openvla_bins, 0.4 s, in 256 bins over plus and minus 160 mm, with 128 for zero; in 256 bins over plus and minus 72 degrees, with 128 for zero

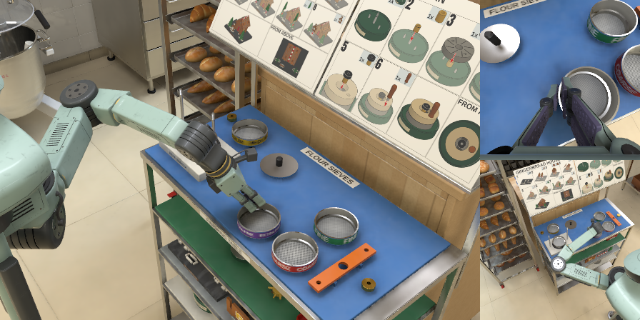R 33 99 1337, 52 56 65, 28 61 -75, 5. Camera 962, 0 -78 -63

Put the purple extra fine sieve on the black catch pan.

114 81 112 128 117 120 0
